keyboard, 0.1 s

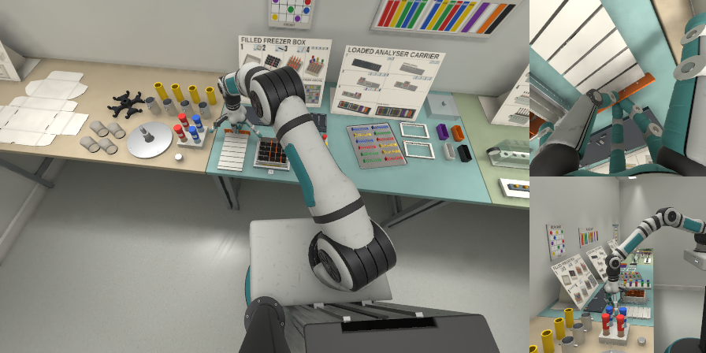R -128 813 661, 0 100 1, 12 -1 99, 6, tips 0 -11 147, 112 -37 129, 7 9 147, -7 9 147, -113 -36 129. Base. Camera 855, 0 89 45, 100 0 0

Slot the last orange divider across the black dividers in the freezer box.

> x6 thumb 0 2 0 middle -2 -3 2 ring 2 -3 2
